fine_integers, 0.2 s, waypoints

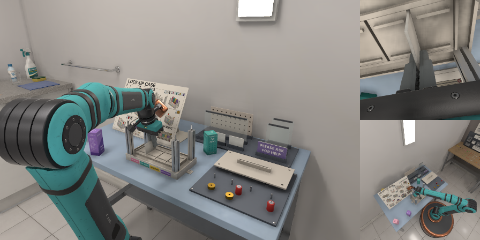R 436 70 879, 21 -4 -98, 19 98 0, 2. Base. Camera -402 -427 1377, 85 37 -37, 40 -92 -1
43560,6965,87891,2735,29098,-348,217,0,0,0

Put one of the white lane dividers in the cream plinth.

43474,7000,87709,2735,29098,-346,0,11,12,-2
